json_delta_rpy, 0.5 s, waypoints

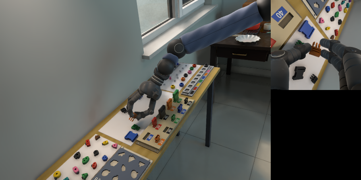R 790 -183 94, 37 60 -71, 63 39 67, 20, tips 0 -22 176, 15 18 177, -15 22 179. Base. Camera 304 387 691, 53 -66 -53, -83 -54 -16

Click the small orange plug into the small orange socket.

{"arm": {"position": {"x": -85.4, "y": 23.4, "z": 0.9}, "rotation": {"roll": -38.4, "pitch": -5.9, "yaw": 30.7}, "grip": 0.03, "thumb": {"thumb_x": 0.0, "thumb_y": 3.3, "thumb_z": -1.1}, "index": {"index_x": 0.0, "index_y": 0.5, "index_z": 0.9}, "middle": {"middle_x": 0.0, "middle_y": -3.8, "middle_z": -1.5}}, "base": {"forward": -0.1, "left": -0.1, "turn_left": 0.0}}
